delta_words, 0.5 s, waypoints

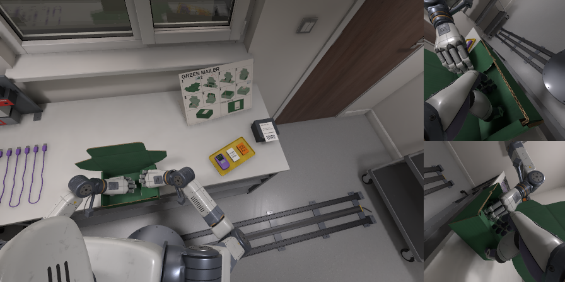R -162 989 263, -27 89 38, -94 -16 -29, 46, tips 15 17 124, 21 82 126, 4 75 125, -12 76 122, -28 77 109. L -291 1036 213, 0 99 11, -99 2 -17, 45, tips 17 -18 124, 20 -78 125, 4 -79 125, -12 -80 122, -27 -82 109. Base. Camera 1793, 11 89 43, 99 -12 0

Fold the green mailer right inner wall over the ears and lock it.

R right 6 down 22 away 10 tipaway 6 cw 1 tipright 11 close 6t500506500i500500499m500500500r500490500l500491500 L left 4 down 10 near 1 tipleft 1 open 4t499505501i501503499m500501500r500499500l500500499 B500500500
